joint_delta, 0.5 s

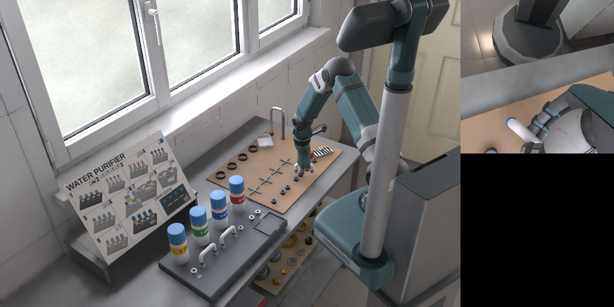R joints 11 50 98 32 -153, 572 -130 70, 47 -37 -80, -63 49 -60, 8, tips 15 36 124, 22 59 125, 4 59 125. Torso joints 695. Base. Camera -571 822 1166, 72 -39 -57, -51 -86 -6

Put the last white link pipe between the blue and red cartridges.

R411421615461472492t501512496i499493497m500497499 B500500500
